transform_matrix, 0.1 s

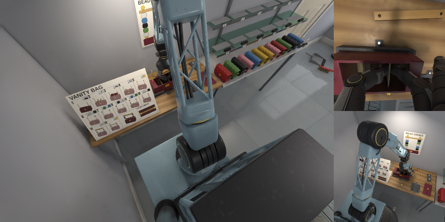R 613 -174 86, 0 -10 -100, 1 -100 10, 2, tips 0 -14 175, 30 106 172, 0 11 178, -30 98 175. Camera -1 170 799, 44 -25 -86, -49 -87 0
matrix: 1.000 0.015 0.002 0.613 0.015 -0.995 -0.098 -0.174 0.001 0.098 -0.995 0.086; gripper: 0.002; thumb: 0.000 -0.014 0.175; index: 0.030 0.106 0.172; middle: 0.000 0.011 0.178; ring: -0.030 0.098 0.175

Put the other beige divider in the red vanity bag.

matrix: 1.000 0.014 0.003 0.613 0.015 -0.995 -0.097 -0.174 0.002 0.097 -0.995 0.091; thumb: 0.000 -0.016 0.175; index: 0.030 0.107 0.171; middle: 0.000 0.012 0.177; ring: -0.030 0.098 0.176
